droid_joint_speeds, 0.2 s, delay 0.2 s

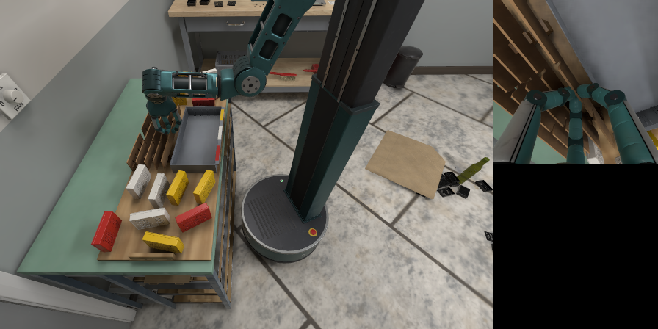R joints 15 19 79 -37 -81 -112, 482 -178 922, 0 0 -100, -13 99 0, 1, tips 0 -8 151, 10 6 152, -7 4 150. Torso joints 831. Base. Camera 444 517 1505, -22 -58 -78, -93 37 -1

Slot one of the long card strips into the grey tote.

[0.00, -0.16, 0.61, 0.05, -0.43, -0.31, 1.00, 0.000, 0.000, 0.000, 0.004, 0.005, 0.005, -0.006, 0.003, 0.003, 0.000, 0.000, 0.000, 0.00]
